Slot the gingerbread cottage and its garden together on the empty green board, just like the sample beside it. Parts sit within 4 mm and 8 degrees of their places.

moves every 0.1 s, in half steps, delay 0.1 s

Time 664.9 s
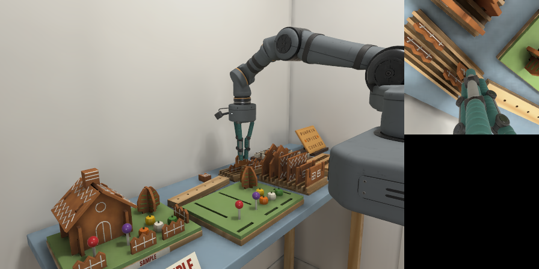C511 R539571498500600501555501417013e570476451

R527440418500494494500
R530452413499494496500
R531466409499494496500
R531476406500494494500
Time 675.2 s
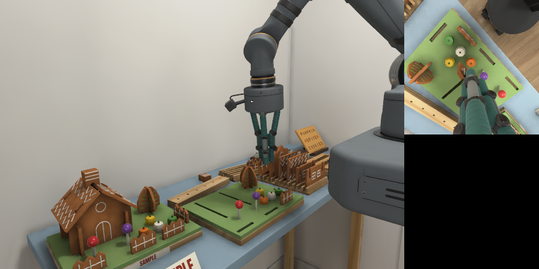C511 R545556431507599509567502425013e579442407

R506576455
R502584482
R500574497
R500554500
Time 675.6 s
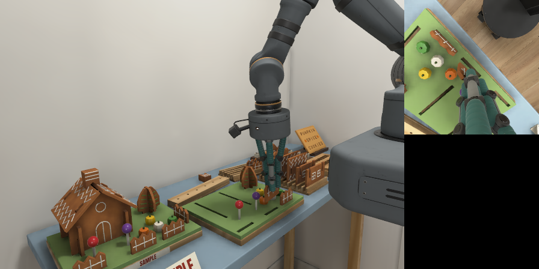C511 R547573419509599509568500427013e571448404

R500528500
hold
hold
hold
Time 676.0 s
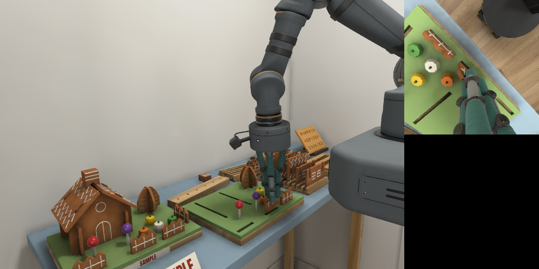C511 R547579419508599509568501427013e567453405

R500504500
R500508500
R497510500501498499500
R496510499
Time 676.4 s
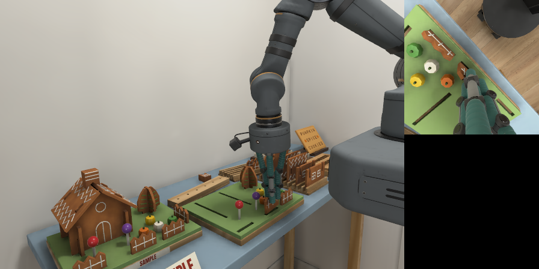C511 R547579420508599509568501427013e567453405

R496506496499500501500
R496506496497500503500
R500506500493500507500
R501510501490500510500
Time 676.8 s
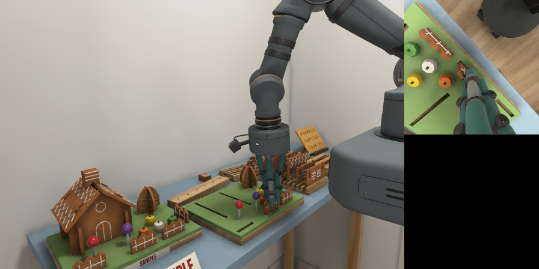C511 R546581419508599508568501427013e566454405

R503516503490500510500
R503520506494500508500
R501516504497500506500
hold
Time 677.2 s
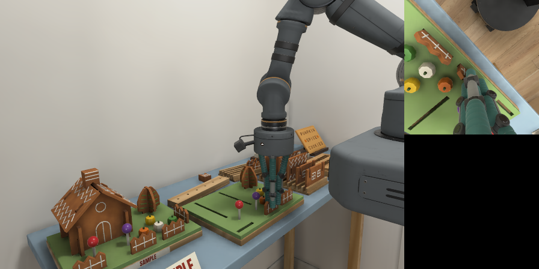C511 R547583420500600501568501427013e568455410

hold
hold
R500504503
R500500500499500499515
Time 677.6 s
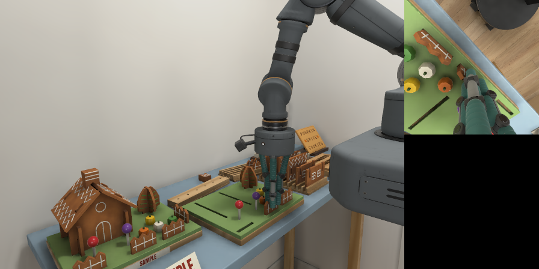C511 R547583420500600501568501427013e568455410

hold
hold
hold
hold
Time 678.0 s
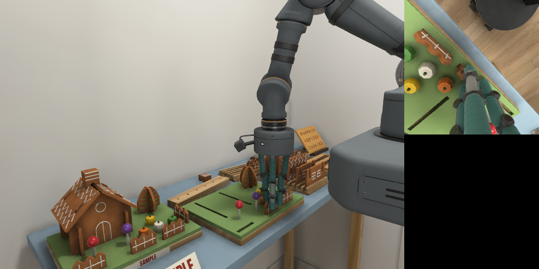C511 R547583420500600501568500427028e568455410

hold
hold
hold
R501476504
R501454516
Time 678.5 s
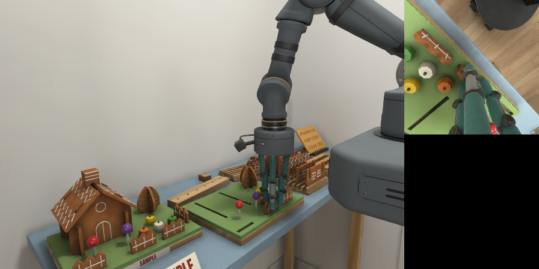C511 R547583420500600501568500427028e568455410

R505450545500502500500
R509462575500504500500
R510472599500506500500
R512478608500506500500
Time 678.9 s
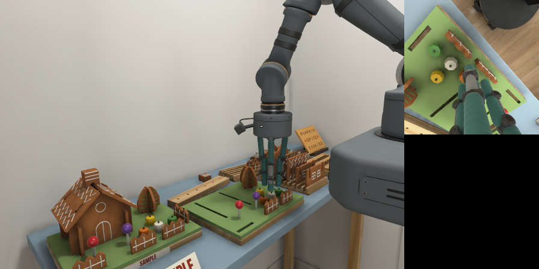C511 R548574429500600501567501426028e575449414

R511480609501506499500
R512480608501506499500e518512550
R512480608e516516548
R512480611503504500500e516520548
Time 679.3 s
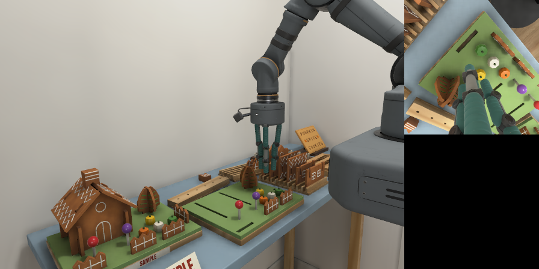C511 R551569452500600500564500423028e579450425

R511480612503506500500
R511480609503506500500
R511480606501506501500
R511480609503506500500
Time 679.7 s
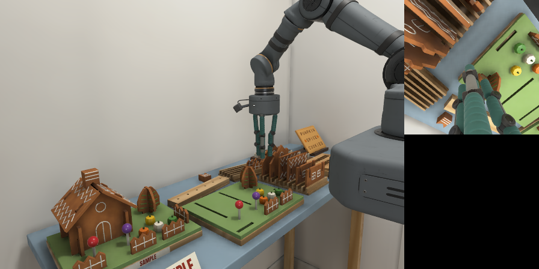C511 R554564478500600500561500420028e581455437

R511480609501506499500
R511482609501506499500
R510496608503506500500
R510514602503504500500
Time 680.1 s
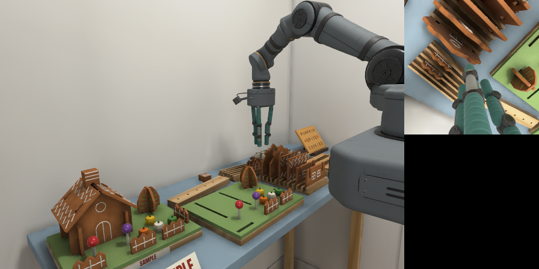C511 R556560501500600500557500418028e580463450

R507548571503504500500
R504576538
R501576516
R500558506
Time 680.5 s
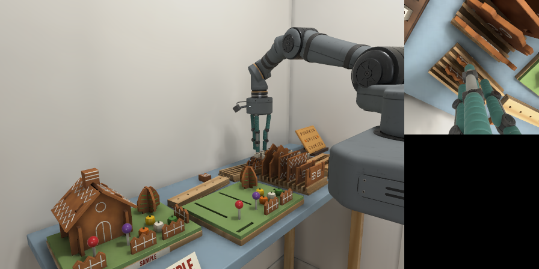C511 R558572514500600499555499416028e577477461

R499532501
hold
hold
R500500500
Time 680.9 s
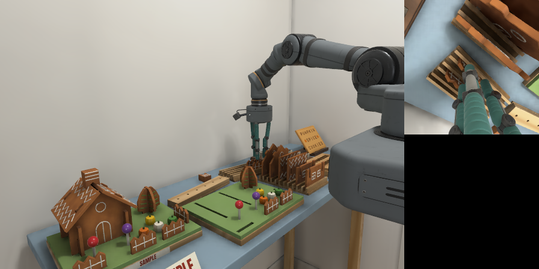C511 R558577514500600501555501416028e577481462

R500502500
R500508500
R501516499
R501526499
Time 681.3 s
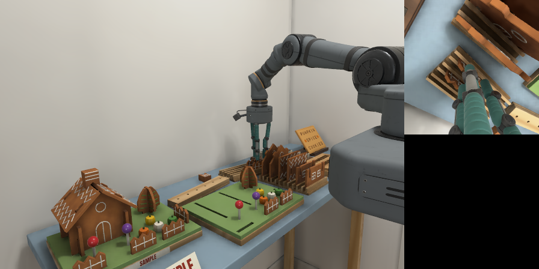C511 R558578514500600501555501416028e577482462

R500530500
R499532501
R499530501e500530506
R500518500
